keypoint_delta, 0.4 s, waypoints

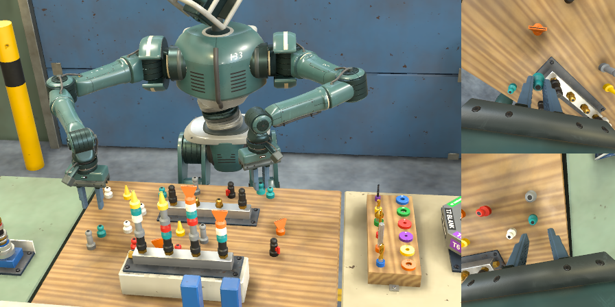R -452 1072 1565, -1 100 1, -99 -1 16, 36. L 28 1060 1607, 0 100 -1, -94 0 -33, 18. Base. Camera 1179, -3 51 86, 100 6 0

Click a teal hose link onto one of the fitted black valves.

R500500499501500501501500501 L448466506507499491488500508 B500500500
